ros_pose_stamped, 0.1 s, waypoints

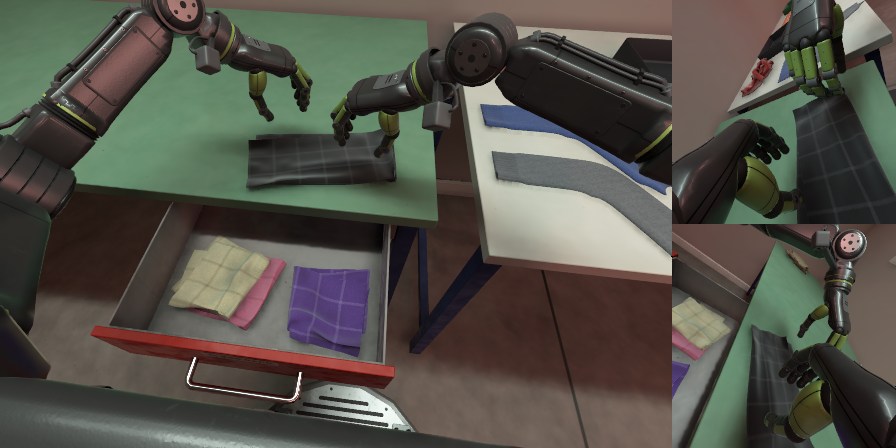R 513 18 921, 8 13 -99, 25 96 14, 48, tips 15 15 124, 21 78 125, 4 78 125, -13 79 121, -28 80 109. L 595 165 917, 6 -11 -99, -47 87 -12, 48, tips 15 -15 124, 21 -78 126, 4 -78 126, -12 -78 121, -27 -81 109. Base. Head 7 56. Camera 94 9 1295, 56 7 -83, 12 -99 0
right_pose: {position: {x: 0.5127, y: 0.0179, z: 0.9210}, orientation: {x: 0.130, y: 0.989, z: 0.067, w: 0.031}}
right_gripper: {position: 0.0478}
right_thumb: {thumb_x: 0.0152, thumb_y: 0.0153, thumb_z: 0.1242}
right_index: {index_x: 0.0213, index_y: 0.0781, index_z: 0.1252}
right_middle: {middle_x: 0.0038, middle_y: 0.0781, middle_z: 0.1254}
right_ring: {ring_x: -0.0126, ring_y: 0.0786, ring_z: 0.1214}
right_little: {little_x: -0.0278, little_y: 0.0805, little_z: 0.1094}
left_pose: {position: {x: 0.5953, y: 0.1650, z: 0.9167}, orientation: {x: -0.243, y: 0.968, z: -0.059, w: 0.016}}
left_gripper: {position: 0.0485}
left_thumb: {thumb_x: 0.0149, thumb_y: -0.0149, thumb_z: 0.1244}
left_index: {index_x: 0.0209, index_y: -0.0784, index_z: 0.1257}
left_middle: {middle_x: 0.0039, middle_y: -0.0783, middle_z: 0.1256}
left_ring: {ring_x: -0.0123, ring_y: -0.0784, ring_z: 0.1214}
left_little: {little_x: -0.0273, little_y: -0.0808, little_z: 0.1088}
base: {forward: 0.0000, left: 0.0000, turn_left: 0.000}
head: {pan: 0.122, tilt: 0.971}

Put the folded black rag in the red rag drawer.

right_pose: {position: {x: 0.5117, y: 0.0222, z: 0.9238}, orientation: {x: 0.093, y: 0.994, z: 0.056, w: 0.032}}
right_gripper: {position: 0.0476}
right_thumb: {thumb_x: 0.0153, thumb_y: 0.0149, thumb_z: 0.1242}
right_index: {index_x: 0.0213, index_y: 0.0783, index_z: 0.1253}
right_ring: {ring_x: -0.0126, ring_y: 0.0788, ring_z: 0.1214}
right_little: {little_x: -0.0277, little_y: 0.0807, little_z: 0.1094}
left_pose: {position: {x: 0.6042, y: 0.1630, z: 0.9193}, orientation: {x: -0.221, y: 0.974, z: -0.049, w: 0.011}}
left_gripper: {position: 0.0496}
left_thumb: {thumb_x: 0.0151, thumb_y: -0.0145, thumb_z: 0.1243}
left_index: {index_x: 0.0209, index_y: -0.0785, index_z: 0.1257}
left_middle: {middle_x: 0.0040, middle_y: -0.0784, middle_z: 0.1256}
left_ring: {ring_x: -0.0123, ring_y: -0.0786, ring_z: 0.1215}
left_little: {little_x: -0.0272, little_y: -0.0809, little_z: 0.1088}
base: {forward: 0.0000, left: -0.0006, turn_left: 0.000}
head: {pan: 0.114, tilt: 0.975}
